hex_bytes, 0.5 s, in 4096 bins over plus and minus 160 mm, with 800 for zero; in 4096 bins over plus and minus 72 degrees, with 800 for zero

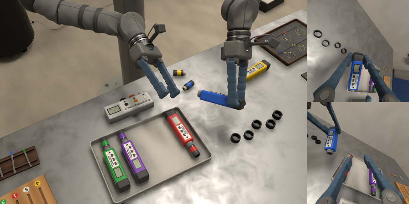R 45 620 533, 47 27 -84, -60 -60 -53, 42. L 235 621 501, -1 68 -74, -61 -59 -53, 34. Camera 1566, 0 78 62, 100 0 0

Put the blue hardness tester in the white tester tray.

8E071B96E7EB853747AA069BA4887078287A76DFEF
